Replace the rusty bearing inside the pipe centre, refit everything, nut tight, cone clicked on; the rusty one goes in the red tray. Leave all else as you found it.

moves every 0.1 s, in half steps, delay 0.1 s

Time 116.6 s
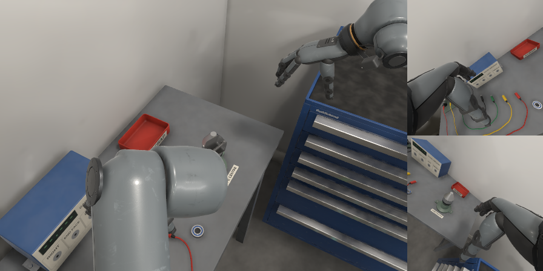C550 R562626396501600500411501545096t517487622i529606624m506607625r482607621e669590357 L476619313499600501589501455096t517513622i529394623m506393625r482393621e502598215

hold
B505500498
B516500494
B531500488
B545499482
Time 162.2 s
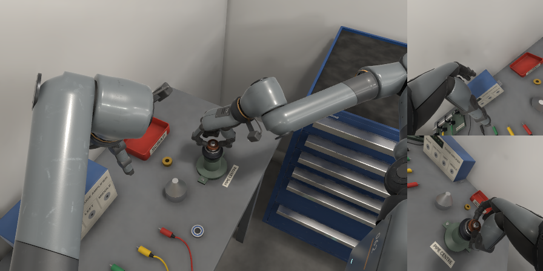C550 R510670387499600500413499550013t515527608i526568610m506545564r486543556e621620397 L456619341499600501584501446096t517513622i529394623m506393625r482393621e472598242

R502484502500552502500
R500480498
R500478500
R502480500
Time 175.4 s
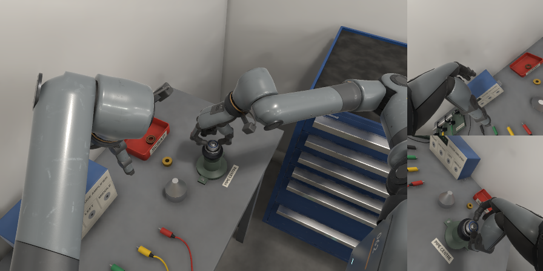C550 R509670387509600498401509510014t516525609i526566609m506545563r486543557e618634397 L456619341499600501584501446096t517513622i529394623m506393625r482393621e472598242

R498516498502430498500
R498516498500432498500
R498516496500430498500
R498516496500430498500
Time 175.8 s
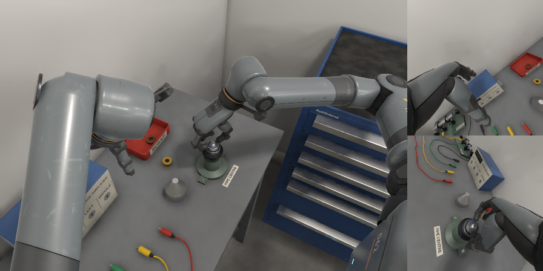C550 R509670387509600503408509461014t516525609i526566609m506545563r486543557e613635398 L456619341499600501584501446096t517513622i529394623m506393625r482393621e472598242

R498516496500430498500
R498516496500430498500
R498518496500430498500
R499518496500428498500
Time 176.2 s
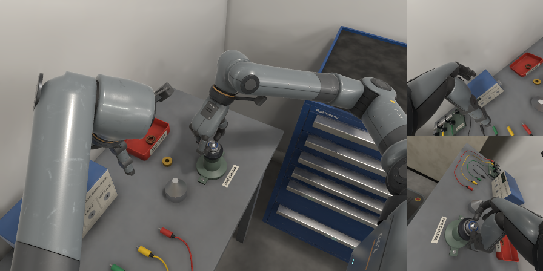C550 R508671386506600507438510422014t517525609i526566609m506545563r486543557e603638398 L456619341499600501584501446096t517513622i529394623m506393625r482393621e472598242

R498518496500432498500
R500518498500456498500
hold
R500518500
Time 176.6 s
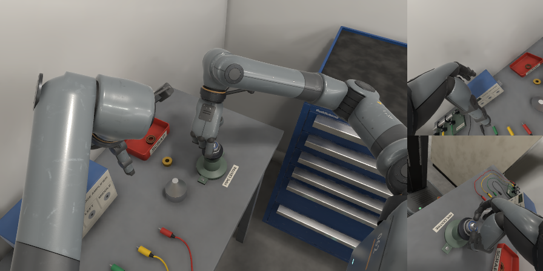C550 R508671386504599509465510407014t517525609i526566609m506545563r486543557e596639398 L456619341499600501584501446096t517513622i529394623m506393625r482393621e472598242

hold
hold
R500508500
R500500500t503523489i498479488r500500499
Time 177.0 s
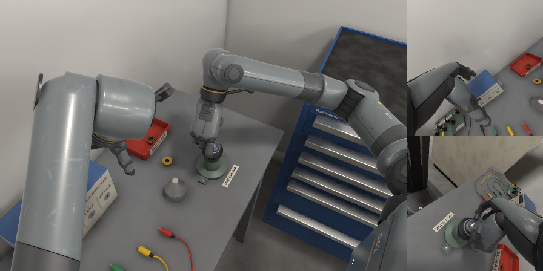C550 R508671386504600509465510407014t517525609i526566609m506545563r486543557e596639398 L456619341499600501584501446096t517513622i529394623m506393625r482393621e472598242

R500498500t501508497i499492497r500500499
Rt501499500i500501500r500500501
Rt501498500r500500501
Rt500497500i500503500
Rt500497500i500503500
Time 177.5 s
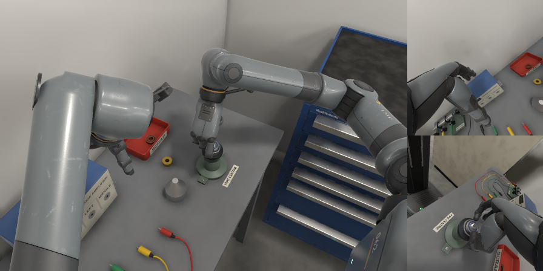C550 R508670386504600509466510407016t517523609i526567609m506545563r486543557e596639398 L456619341499600501584501446096t517513622i529394623m506393625r482393621e472598242

Rt500495500i501506500m500500502r500499501
R500500500t500497499m500499506r500499504
Rt500499499m500500506r500499505
Rm500500506r500499505
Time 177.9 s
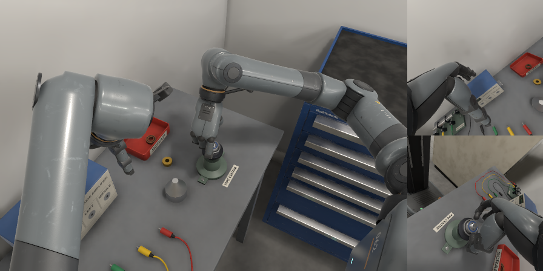C550 R508670386504600509466510407022t517519608i526572609m506544567r487542560e596639398 L456619341499600501584501446096t517513622i529394623m506393625r482393621e472598242

R500498500m500500506r500499505
R500480500r500499504
R498462500m500499504r500499503
R494456499
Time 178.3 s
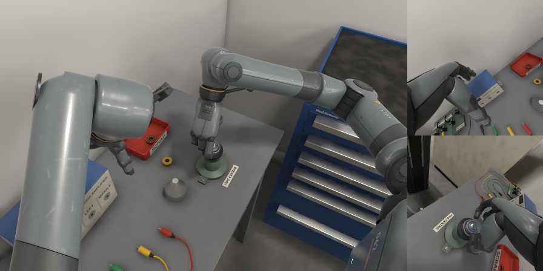C550 R508668386504600509466510407022t517520608i526573609m506544573r487541565e595638398 L456619341499600501584501446096t517513622i529394623m506393625r482393621e472598242

R492460499
R494476501
hold
R500500500
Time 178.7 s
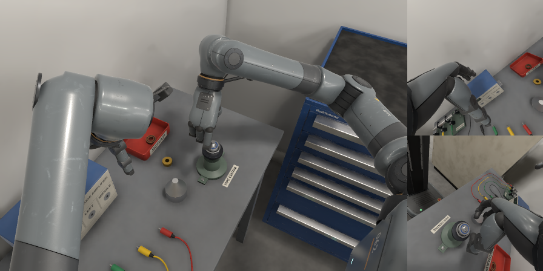C550 R507661386504600509465510407022t517520608i526573609m506543575r487540566e593636398 L456619341499600501584501446096t517513622i529394623m506393625r482393621e472598242

hold
hold
Rt500498503i500503505m500500504
Rt500490511i501514513m500504521
Rt500477515i502526515m500526542
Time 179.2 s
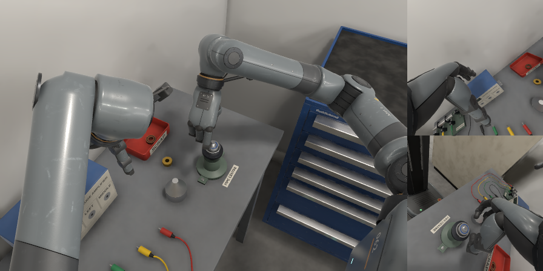C550 R507661386504600509466510407026t517518612i527577616m506543581r487540566e593636398 L456619341499600501584501446096t517513622i529394623m506393625r482393621e472598242

Rt500472511i502528508m500549543
Rt500477504m500558529
Ri501508498m500538509
Rt500495499m500522501
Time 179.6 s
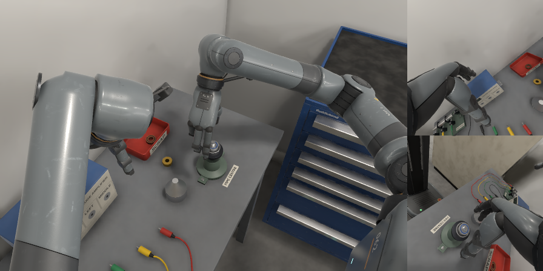C550 R507661386504600509466510407096t517489622i529605623m506601625r487540566e593636398 L456619341499600501584501446096t517513622i529394623m506393625r482393621e472598242

Rm500508499
hold
R496500501t500503501i499492502m500497500
R478500501498502500500t500509502i499487502m500490500e482496498
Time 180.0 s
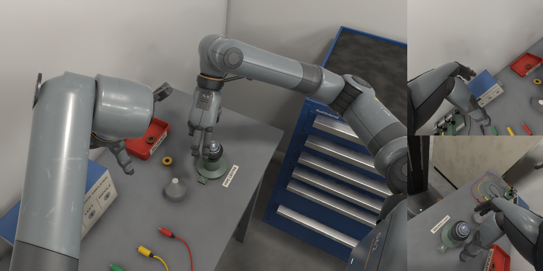C550 R506661386504600509465510407096t517489622i529602624m506605625r487540566e593636398 L456619341499600501584501446096t517513622i529394623m506393625r482393621e472598242

R454500504496504502500t500511501i498484501m500488500e459496495
R424500508494506503500t500511501i499488500m500488500
R404508508493508505500t500511500i499490500m500488500
R406534508493508505500t500511500i499489500m500488500
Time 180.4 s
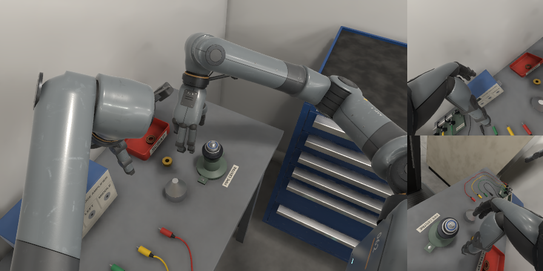C550 R489663388502600504461504408069t517503624i527586625m506589625r487540566e580636396 L456619341499600501584501446096t517513622i529394623m506393625r482393621e472598242

R420564506495506505500t500511500i499489500m500488500
R448586505497506504500t500511500i500496500m500489500
R472594504t500510500i500496500m500495500
R488580504498504502500t500503500m500496500
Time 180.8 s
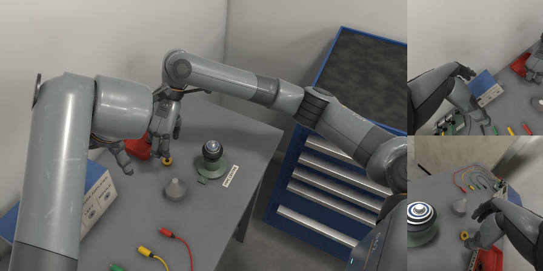C550 R480678388501600501458501409048t517514624i526579625m506578625r487540566e570642391 L456619341499600501584501446096t517513622i529394623m506393625r482393621e472598242

R494554503t500502500m500498500
R496528501t500502500i500498500
Rt501511498i500494499m500494499r500500498
Rt500501500i500499500m500499500r500500501
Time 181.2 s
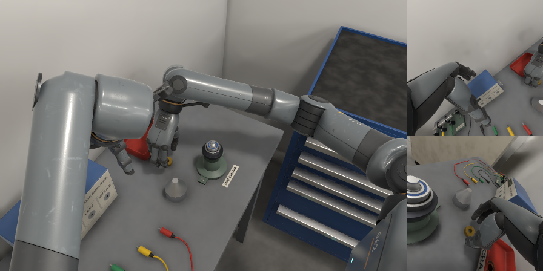C550 R479686389501600500457500410041t517518624i526575625m506576624r487540566e570645389 L456619341499600501584501446096t517513622i529394623m506393625r482393621e472598242

Rt500499500i500501500r500500501
hold
hold
Rm500501500
hold
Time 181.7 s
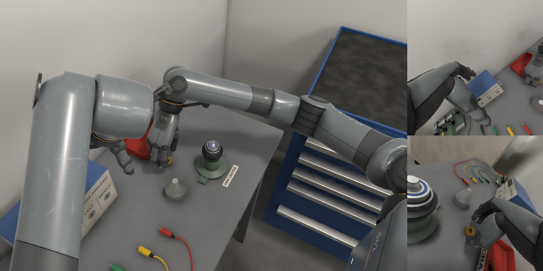C550 R479686389500600500457500410042t517517624i526576625m506576625r487540567e570645389 L456619341499600501584501446096t517513622i529394623m506393625r482393621e472598242

R500502500t500501500i500499500m500499500
R498514500t500505500i500497500m500497500r500500499
R496526501t500501500i500499500m500499500r500500499
R496530501r500500499
R496526501t500499500r500500501
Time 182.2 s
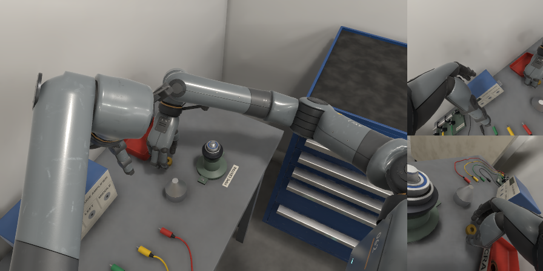C550 R478691389501600500457500410039t517519624i526574625m506574625r487540566e569646389 L456619341499600501584501446096t517513622i529394623m506393625r482393621e472598242

R498514500r500500501
R500504500
hold
Rt500506500i499494500m500494500
Rt500511500i499489500m500489500
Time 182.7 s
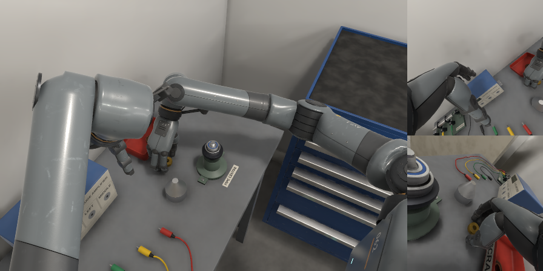C550 R478692389501600500457500410039t517519624i526575625m506575625r487540567e569647388 L456619341499600501584501446096t517513622i529394623m506393625r482393621e472598242

Rt500506499i500497499m500497499r500500499
Rt502521495i499490498m500491497r500500497
Rt504535486i499483494m500485493
Rt506543478i498476491m500478490r500500497
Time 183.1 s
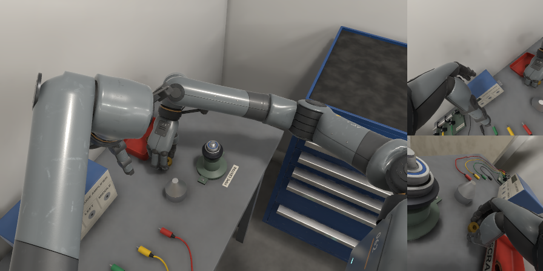C550 R478692389501600500457500410022t517530623i525568624m506568624r487540565e569647388 L456619341499600501584501446096t517513622i529394623m506393625r482393621e472598242

Rt506540479r500500497
Rt506540479i498475491m500477490r500500497
Rt507539480r500500497
Rt507538481i498477491m500478490r500500497
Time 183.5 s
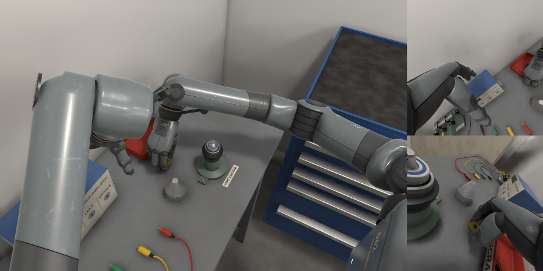C550 R478692389501600500457500410020t515531623i525566624m506567624r487540561e569647388 L456619341499600501584501446096t517513622i529394623m506393625r482393621e472598242

Rt507535484i498479493m500480492
R502488500t506529488i499484495m500484494r500501497
R506466499500498500500t506526490i499486496m500486495e505484509
R510440499500496500500t506523492e508470515
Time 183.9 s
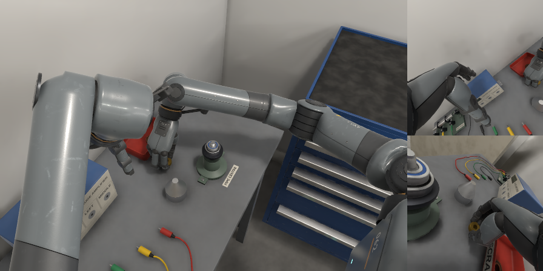C550 R478691389501600500457500410020t515530623i525567625m506567624r487541558e570646389 L456619341499600501584501446096t517513622i529394623m506393625r482393621e472598242

R514414498500496500500t505521493i499486496m500487495r500501499e508466515
R520398499500494500500t504520493i499487496
R526394497500494500500m500489496r500501499
R546408496500492500500t503522492r500501499
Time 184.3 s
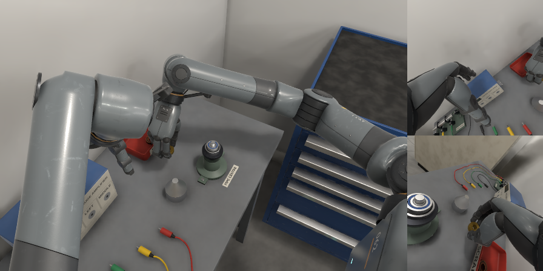C550 R482669388500600501461500408021t517529623i525567625m506566624r487542557e572638392 L456619341499600501584501446096t517513622i529394623m506393625r482393621e472598242

R576436494500486500500t503526490i499485495m500487495
R598468494498484498500t503528489i499484495m500486494
R602492493498484498500t504529489m500485494e585500521
R590502493500486498500
